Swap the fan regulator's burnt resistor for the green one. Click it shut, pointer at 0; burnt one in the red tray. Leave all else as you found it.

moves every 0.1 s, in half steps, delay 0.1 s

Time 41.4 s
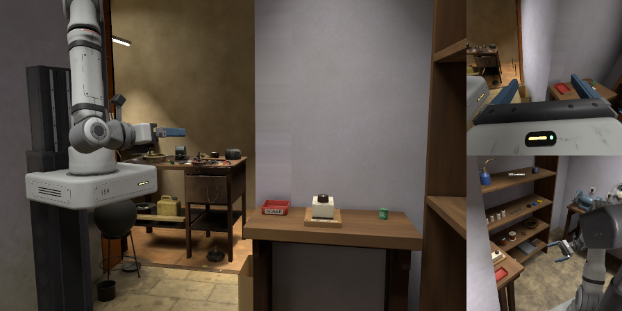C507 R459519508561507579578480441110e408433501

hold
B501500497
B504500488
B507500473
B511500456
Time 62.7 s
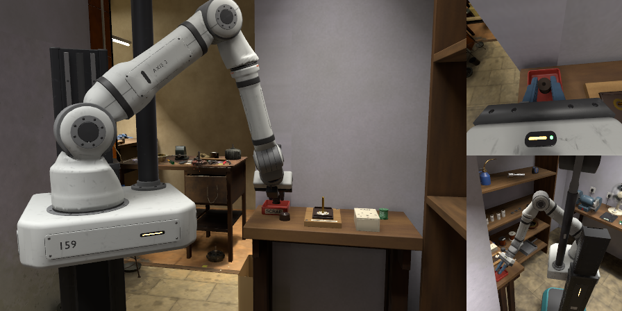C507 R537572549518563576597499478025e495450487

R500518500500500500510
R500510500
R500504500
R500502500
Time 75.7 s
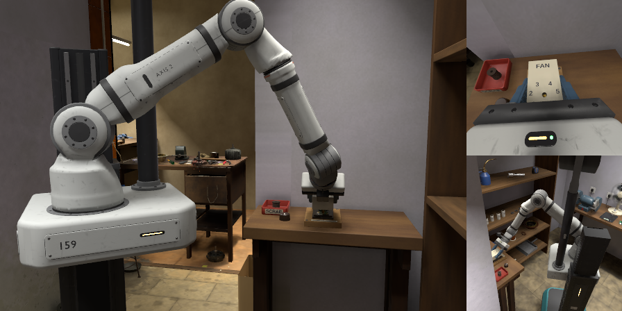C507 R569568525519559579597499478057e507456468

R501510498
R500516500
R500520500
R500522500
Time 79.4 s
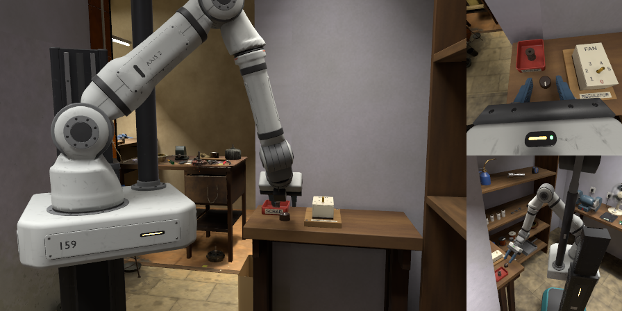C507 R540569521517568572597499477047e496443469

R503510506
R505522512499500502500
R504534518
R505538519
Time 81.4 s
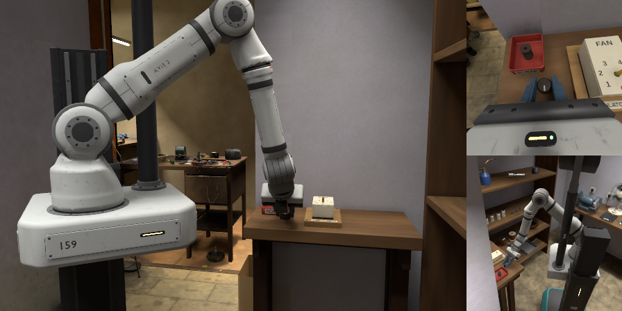C507 R541577526516568571597500478030e501451474

R538422489
R570426482
R593442477
R598460477
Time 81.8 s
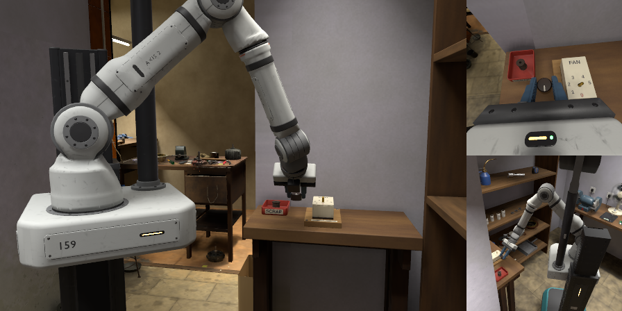C507 R552562523516568571597500478030e496443469

R583474480
R553492488
R526506494
R510508499
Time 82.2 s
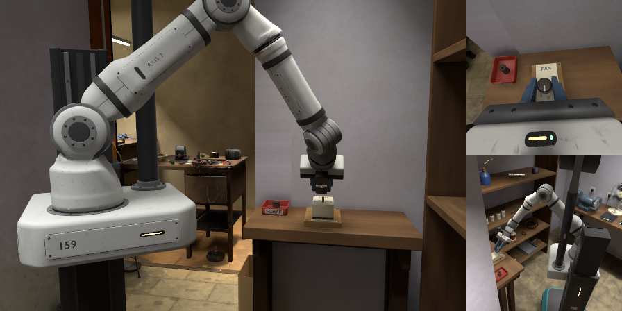C507 R566558519516568571598500478030e499446465

hold
R500500500
hold
R500500500
R500506500
R499512502
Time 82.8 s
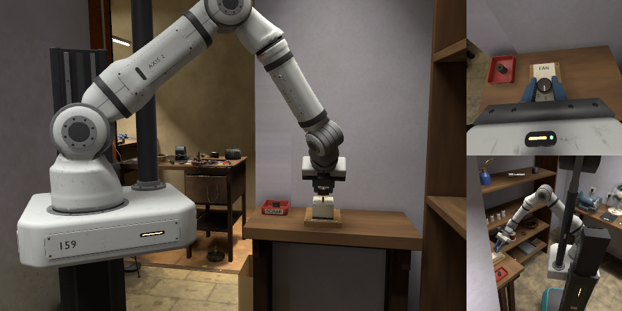C507 R567559519516568571597500478030e500447465

R499514502
R500516500
R500520500
R500528500
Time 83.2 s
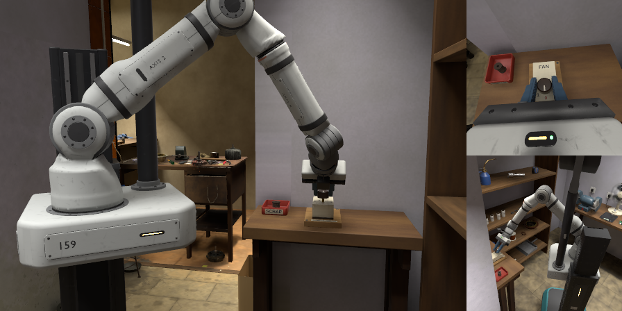C507 R567562519516568571598500478030e502448466

R499522502
R499520502
R499524502
hold
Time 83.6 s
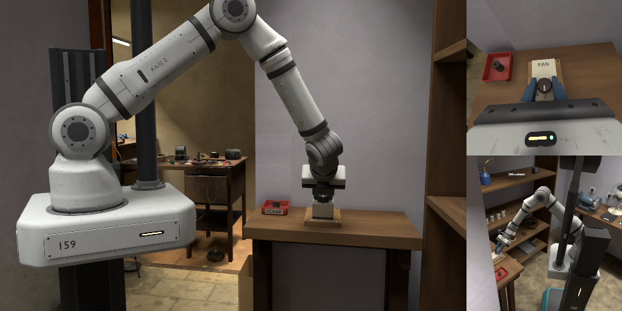C507 R567564519517567572597500478030e503451466

R501516503
R499506502
R499498502
R501492503
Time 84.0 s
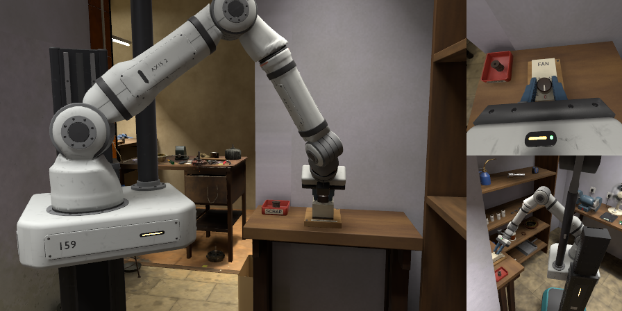C507 R567565519516568572597500478030e503451466

R501490503
hold
hold
R501490503502500501514
hold
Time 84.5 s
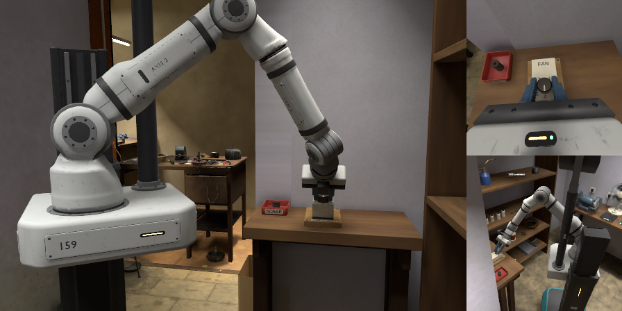C507 R567565519516569571597500478030e503450466

hold
R498498499
hold
hold
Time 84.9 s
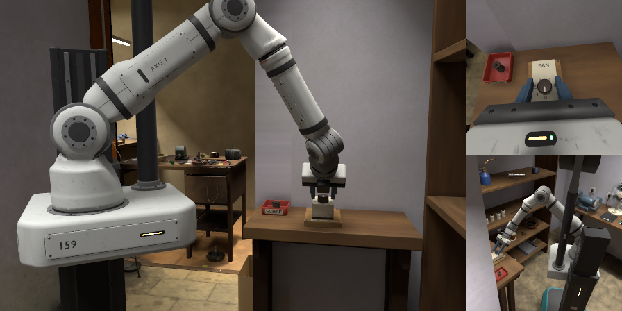C507 R567563519516568571598501478044e503450466

R499492497500500500540
R498482492500500500540
R495462476500500500540
R491440458500500500540
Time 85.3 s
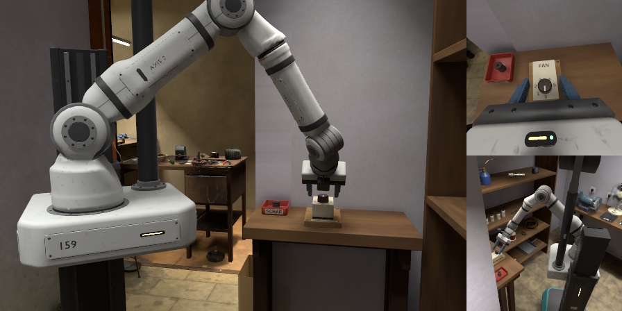C507 R567562518516568571597500478062e502448465

R490428444501498498539
R487428438
R488442445500500500500
R490462460
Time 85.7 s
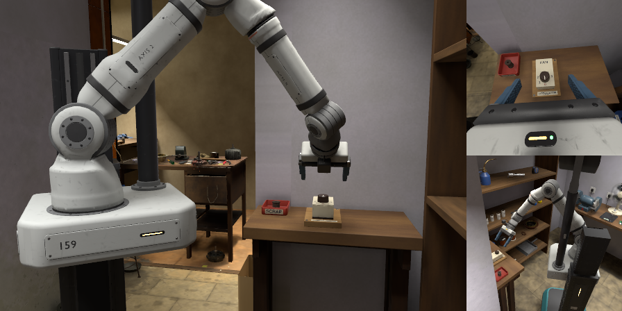C507 R564546506516568572598500478102e494439458

R496480479
R499492493
hold
hold
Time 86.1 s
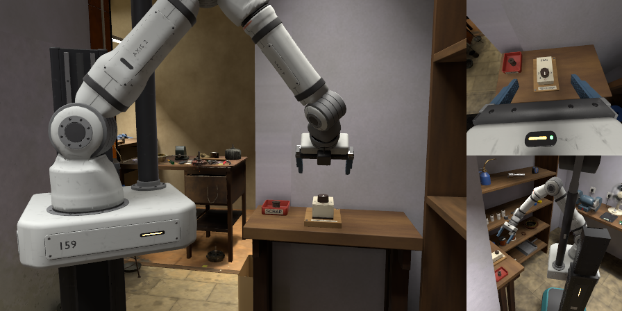C507 R563542502516568571598500478110e490435455

hold
hold
hold
hold
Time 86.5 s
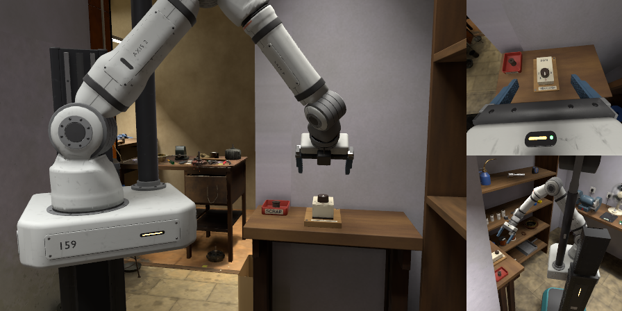C507 R563542502516568571598500478110e490435455

hold
hold
hold
hold
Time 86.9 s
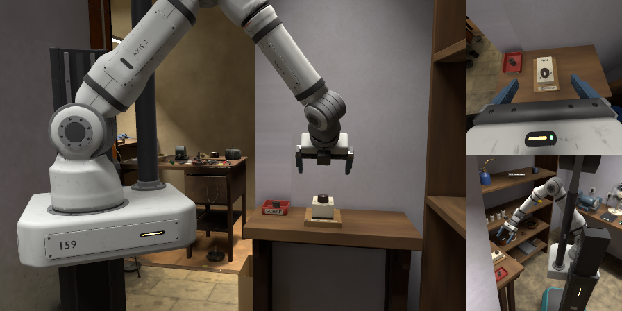C507 R563542502516568571598500478110e490435455

done
